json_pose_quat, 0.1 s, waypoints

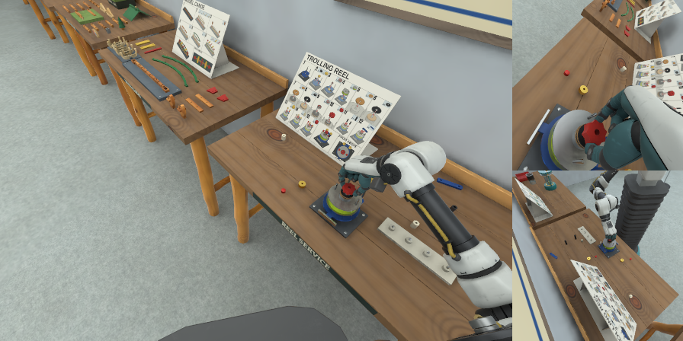R 440 -358 984, -1 0 -100, 90 44 0, 16, tips 13 25 124, 15 68 125, 7 44 66, -10 40 58, -21 40 53. Base. Camera 67 -18 1555, 64 -11 -76, -18 -98 0
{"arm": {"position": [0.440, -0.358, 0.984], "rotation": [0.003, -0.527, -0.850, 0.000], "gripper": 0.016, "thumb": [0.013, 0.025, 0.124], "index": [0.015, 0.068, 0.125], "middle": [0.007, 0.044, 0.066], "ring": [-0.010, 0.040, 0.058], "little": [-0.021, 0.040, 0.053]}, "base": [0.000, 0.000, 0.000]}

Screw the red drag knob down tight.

{"arm": {"position": [0.440, -0.360, 0.984], "rotation": [0.002, -0.825, -0.565, -0.002], "gripper": 0.002, "thumb": [0.018, 0.049, 0.116], "index": [0.019, 0.042, 0.116], "middle": [0.007, 0.045, 0.063], "ring": [-0.010, 0.041, 0.057], "little": [-0.021, 0.041, 0.051]}}
